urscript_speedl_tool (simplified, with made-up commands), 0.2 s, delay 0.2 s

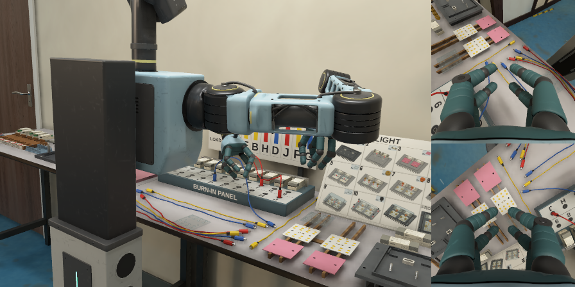R 278 277 1051, -19 98 -7, -37 -1 93, 16, tips 19 -16 131, 19 16 131, -19 16 131, -19 -16 131. L 93 354 1203, 24 63 -74, -96 2 -29, 20, tips 19 18 131, 19 -18 131, -19 -18 131, -19 18 131. Base. Camera 504, 1 22 98, 100 -3 0

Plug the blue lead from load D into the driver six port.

right: speedl(in_tool([-0.001, 0.004, -0.002, 0.00, 0.00, 0.00]), a=5)
right: rq_move(220)
right: set_thumb([0.000, 0.000, 0.000])
right: set_index([0.000, 0.000, 0.000])
right: set_middle([0.000, 0.000, 0.000])
right: set_ring([0.000, 0.000, 0.000])
left: speedl(in_tool([-0.063, -0.035, 0.150, 0.74, 0.62, -0.38]), a=5)
left: rq_move(210)
left: set_thumb([0.000, 0.000, 0.000])
left: set_index([0.000, 0.000, 0.000])
left: set_middle([0.000, 0.000, 0.000])
left: set_ring([0.000, 0.000, 0.000])
set_base([0.000, 0.000, 0.00])
